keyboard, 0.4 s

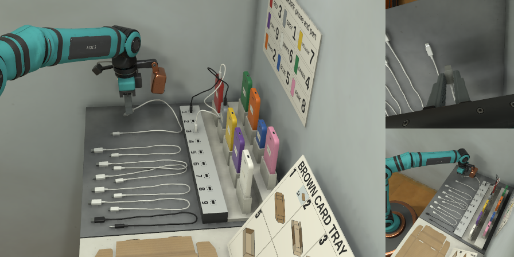R -166 905 1443, 4 100 1, -14 0 99, 15. Base. Camera 976, 2 56 83, 100 -3 0

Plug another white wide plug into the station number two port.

> d47 r14 w12 i2 l16 x15
